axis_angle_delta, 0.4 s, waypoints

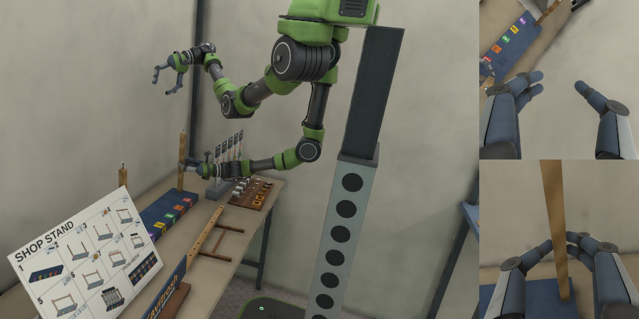R 602 -122 176, 100 1 1, 1 -100 -1, 14, tips 0 -15 144, 12 16 146, -12 16 146. L 661 -36 521, 25 60 -76, 66 47 59, 48, tips 0 33 146, 12 -32 146, -12 -32 147. Base. Camera -117 1211 794, 30 -88 -36, -93 -36 10

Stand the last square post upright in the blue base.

right position: 0.0 0.0 -1.8; gripper: 0.0; thumb: 0.0 1.8 -0.8; index: 0.0 -1.7 -0.7; middle: 0.0 -1.7 -0.7
left position: 0.0 0.0 0.0; gripper: 4.8; thumb: 0.0 0.0 0.0; index: 0.0 0.0 0.0; middle: 0.0 0.0 0.0
base: 0.0 0.0 0.0
